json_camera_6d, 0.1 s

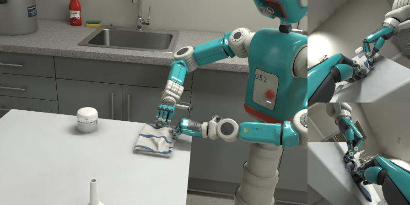R 37 79 1045, -21 95 -22, -9 -24 -97, 0, tips 8 39 79, 14 30 82, 3 26 81, -8 28 80, -18 30 72. L 67 89 1015, -58 46 68, 77 58 27, 0, tips 8 -40 79, 14 -29 81, 3 -26 81, -9 -30 81, -18 -30 72. Camera 1452, 4 -90 -43
{"right": {"position": [0.037, 0.079, 1.045], "rotation": [0.974, 0.184, -0.132, -0.086, -0.239, -0.967], "gripper": 0.000, "thumb": [0.008, 0.039, 0.079], "index": [0.014, 0.030, 0.082], "middle": [0.003, 0.026, 0.081], "ring": [-0.008, 0.028, 0.080], "little": [-0.018, 0.030, 0.072]}, "left": {"position": [0.067, 0.089, 1.015], "rotation": [0.265, -0.679, 0.685, 0.771, 0.576, 0.273], "gripper": 0.000, "thumb": [0.008, -0.040, 0.079], "index": [0.014, -0.029, 0.081], "middle": [0.003, -0.026, 0.081], "ring": [-0.009, -0.030, 0.081], "little": [-0.018, -0.030, 0.072]}}

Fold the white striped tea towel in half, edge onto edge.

{"right": {"position": [0.038, 0.083, 1.041], "rotation": [0.974, 0.181, -0.134, -0.089, -0.238, -0.967], "gripper": 0.000, "thumb": [0.012, 0.050, 0.073], "index": [0.012, 0.020, 0.076], "middle": [0.004, 0.023, 0.080], "ring": [-0.008, 0.028, 0.080], "little": [-0.018, 0.030, 0.072]}, "left": {"position": [0.067, 0.091, 1.015], "rotation": [0.263, -0.682, 0.683, 0.773, 0.573, 0.274], "gripper": 0.000, "thumb": [0.011, -0.047, 0.076], "index": [0.013, -0.022, 0.077], "middle": [0.003, -0.024, 0.081], "ring": [-0.008, -0.027, 0.080], "little": [-0.018, -0.030, 0.072]}}
